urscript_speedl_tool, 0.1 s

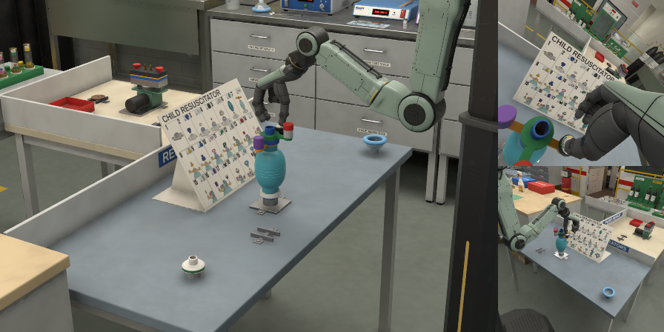R 53 750 2129, 1 100 -1, -78 1 63, 43, tips 23 22 150, 30 85 150, 8 85 150, -13 48 80. Base. Camera 994, -1 39 92, 100 2 0

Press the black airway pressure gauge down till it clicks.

speedl(in_tool([-0.002, 0.001, -0.006, 0.00, 0.00, 0.00]), a=5)
rq_move(157)
set_thumb([-0.028, 0.033, -0.009])
set_index([0.000, 0.000, 0.000])
set_middle([0.000, 0.000, 0.000])
set_ring([0.000, 0.000, 0.000])
set_base([0.000, 0.000, 0.00])
